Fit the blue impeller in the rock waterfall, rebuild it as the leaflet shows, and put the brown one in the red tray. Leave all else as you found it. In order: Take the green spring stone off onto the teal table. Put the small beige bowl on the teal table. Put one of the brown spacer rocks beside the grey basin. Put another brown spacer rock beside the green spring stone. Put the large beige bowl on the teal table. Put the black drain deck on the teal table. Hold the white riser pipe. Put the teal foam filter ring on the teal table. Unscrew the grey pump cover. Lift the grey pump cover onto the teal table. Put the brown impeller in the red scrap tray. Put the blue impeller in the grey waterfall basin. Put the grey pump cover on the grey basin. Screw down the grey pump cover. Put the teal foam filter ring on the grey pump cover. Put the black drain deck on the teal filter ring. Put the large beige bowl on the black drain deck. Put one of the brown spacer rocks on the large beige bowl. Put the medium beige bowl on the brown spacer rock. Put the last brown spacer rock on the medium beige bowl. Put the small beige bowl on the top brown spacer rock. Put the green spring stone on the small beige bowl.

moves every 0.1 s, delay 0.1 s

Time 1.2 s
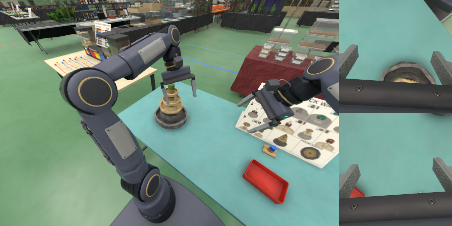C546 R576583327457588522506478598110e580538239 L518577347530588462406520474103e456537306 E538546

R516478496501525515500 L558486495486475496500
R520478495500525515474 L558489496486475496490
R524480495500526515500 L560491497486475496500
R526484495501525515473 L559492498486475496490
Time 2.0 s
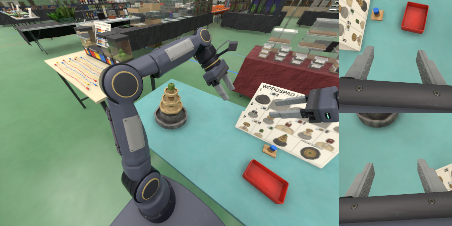C546 R595569324452567557574496567064e582536224 L566569345564567464448503415064e469539316 E538546

R511495497501511506500 L524496500494489498500
L509498501
R500499499
hold
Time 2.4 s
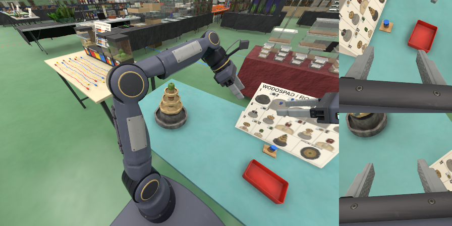C546 R599568324454564562581500559064e582536222 L573568345569564466456499410064e471539316 E538546

hold
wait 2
R498499499
hold
hold
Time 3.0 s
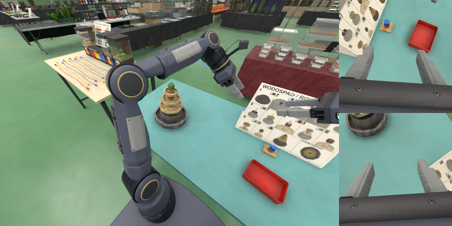C546 R598568323454564562581500559064e582536222 L573568345569564466457500410064e471539316 E538546

hold
E491500
E468501
L499499498 E435501
E401502
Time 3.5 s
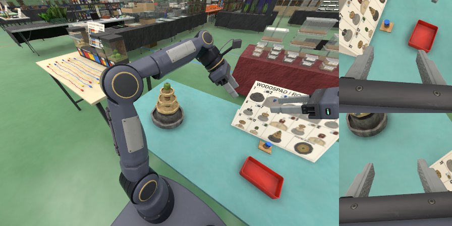C546 R592568330450564559576500564064e582536227 L565568350571564471463500407064e466539314 E534546

E374502
R500499499 E360502
E359502
E371502
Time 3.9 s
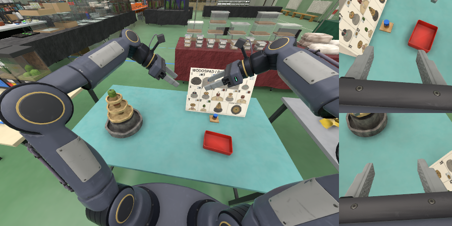C547 R531568363428564527534500594064e573536269 L497568366576564510514500401064e429539286 E505547

E397502
E432501
hold
hold
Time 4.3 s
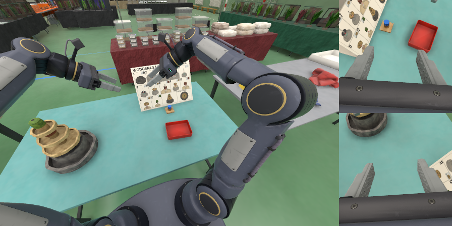C547 R472568363423564493491500600064e551536296 L440568352564564541554500416064e412539251 E479547

hold
hold
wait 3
B500502501
B500504503
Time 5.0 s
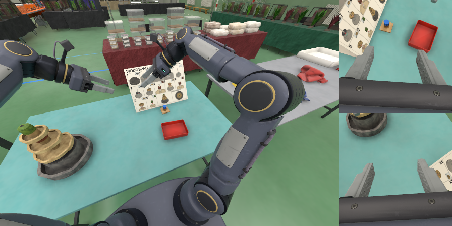C547 R470568363423564492490500599064e549536297 L438568351564564542556500417064e412539249 E479547

B500504504
hold
B500501501
B500502501
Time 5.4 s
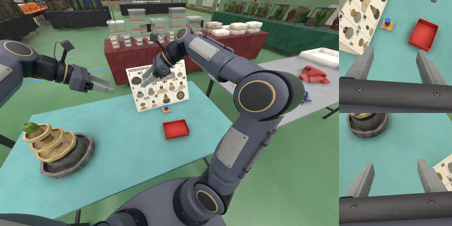C547 R470568363423564492490500599064e550536297 L438568351564564542556500417064e412539249 E479547

B500503502
B500504503
B500505504
B500505504
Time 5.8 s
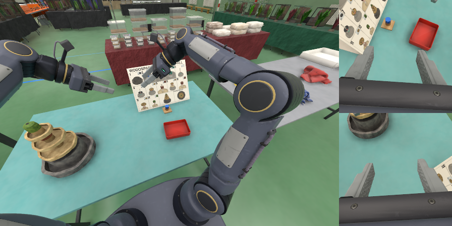C547 R470568363423564492490500599064e549536297 L438568351564564542556500417064e411539249 E479547

B500506505
B500507506
B500508507
B500509507
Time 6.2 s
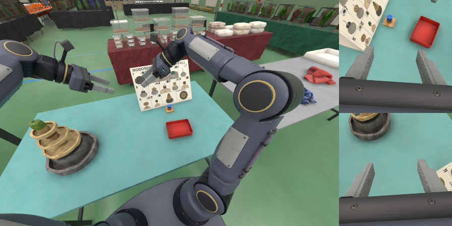C547 R470568363423564492490500599064e549536297 L438568351564564542556500417064e411539249 E479547

B500509507
B500509508
B500510508
B500511509
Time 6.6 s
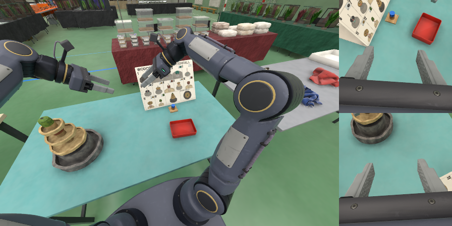C547 R470568363423564492490500599064e549536297 L438568351564564542556500417064e411539249 E479547

B500511509
B500511509
B500511509
B500511509
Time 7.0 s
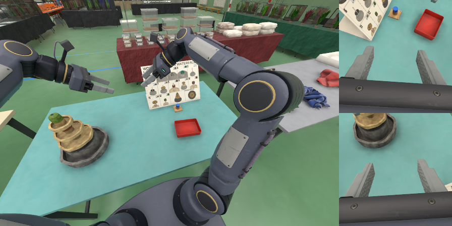C547 R470568363423564492490500599064e549536297 L438568351564564542556500417064e411539249 E479547

B500511509
B500511509
B500511509
B501511508
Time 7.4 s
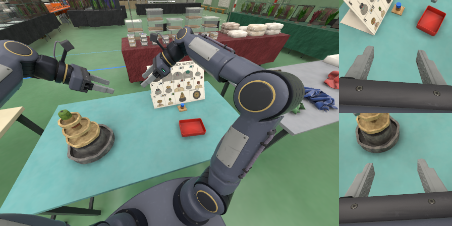C547 R470568363423564492490500599064e549536297 L438568351564564542556500417064e412539249 E479547

B501510508
B500509508
B500509507
B500509507
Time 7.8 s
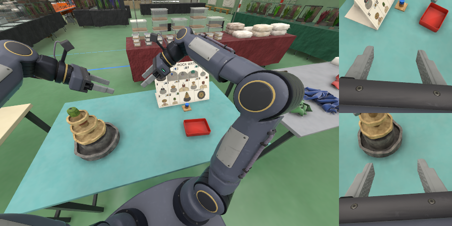C547 R470568363423564492490500599064e550536297 L438568351564564542556500417064e412539249 E479547

B500508506
B500507506
B500506505
B500505505
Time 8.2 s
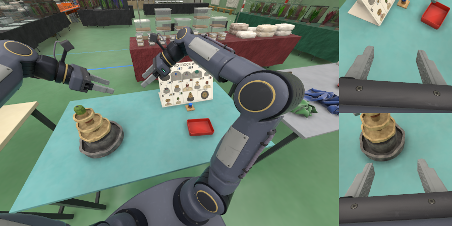C547 R470568363423564492490500599064e550536297 L438568351564564542556500417064e412539249 E479547

B500504504
B500504503
hold
B500502501
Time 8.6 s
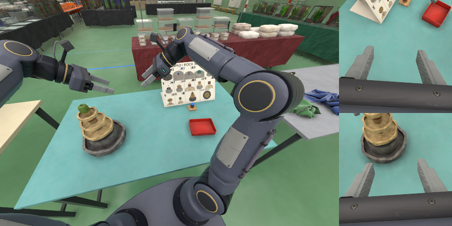C547 R470568363423564492490500599064e549536297 L438568351564564542556500417064e412539249 E479547

hold
hold
hold
hold
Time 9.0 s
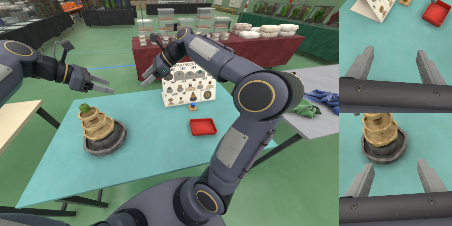C547 R470568363423564492490500599064e549536297 L438568351564564542556500417064e412539249 E479547

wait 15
B496507499
B491517497
B488525496
B489521497
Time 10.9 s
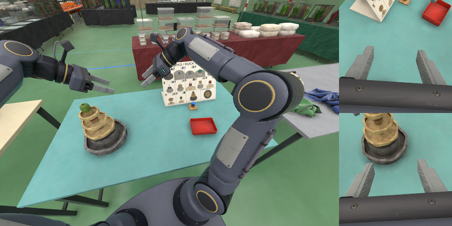C547 R470568363423564492490500599064e548536295 L438568351564565542556500417064e410539247 E479547

B495512498
B500512499
B503524499
B504540499
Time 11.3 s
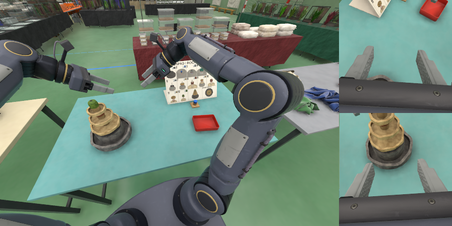C547 R470568363423564492490500599064e549536297 L438568351564565542556500417064e411539249 E479547

B505552499
B505558499
B505556498
B505552498
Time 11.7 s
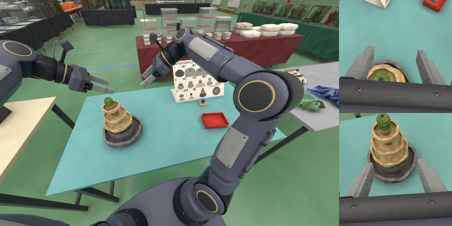C547 R470568363423564492489500599064e547536296 L438568351564564542556500417064e409539248 E479547

B504541499
B503527499
hold
hold
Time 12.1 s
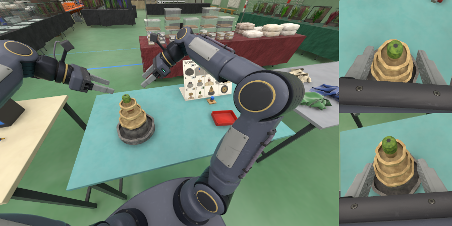C547 R470568363424564492490500599064e551536297 L439568351564564542556499417064e413539249 E479547

hold
hold
hold
hold
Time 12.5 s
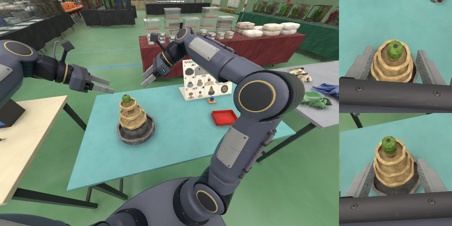C547 R470568363423564492490500599064e549536297 L438568351564564542556500417064e412539249 E479547

hold
R499500498500500500497
R490506496500499500500
R479513492
R470519490500498500500
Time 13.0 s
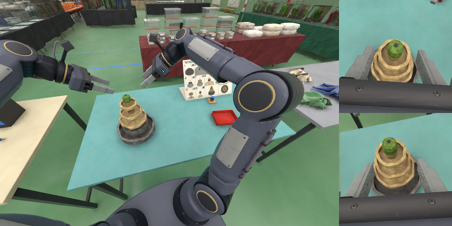C547 R467570362424564491489500599061e548536298 L438568351564564542556500417064e412539249 E479547

R468520489500498500495
R472517490500498500500
R479513492
R489507495501499500500
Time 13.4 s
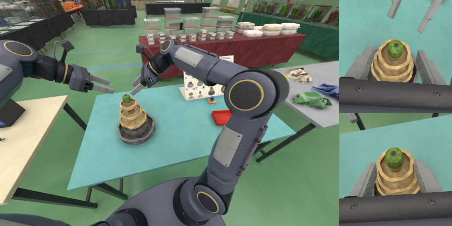C547 R456577358424564489486500599056e545536300 L438568351564564542556500417064e412539249 E479547

hold
hold
hold
hold
R494509499 L495499493
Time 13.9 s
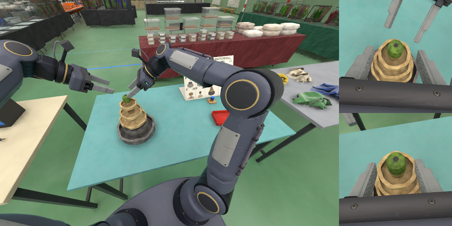C547 R453579357424564489485500599056e543536300 L438568351564564542556500417064e412539249 E479547

R487518498 L490498487
R484522496 L489497486
R487519497 L492498490
R492511498 L497499494
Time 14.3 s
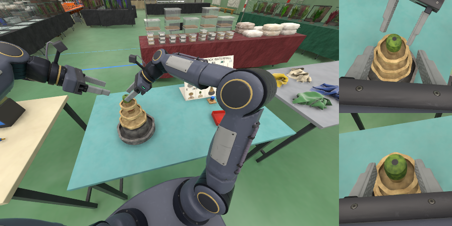C547 R448586357424564489485500599056e540537302 L435567347564564543556500417064e412538245 E479547

hold
R501499499
R501499499500500500473
hold
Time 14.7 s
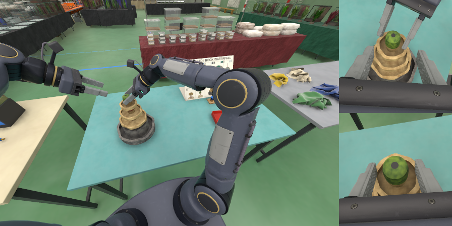C547 R446588356424564489485500599056e539537303 L434567346564564542556500417064e412538245 E479547

hold
hold
hold
hold
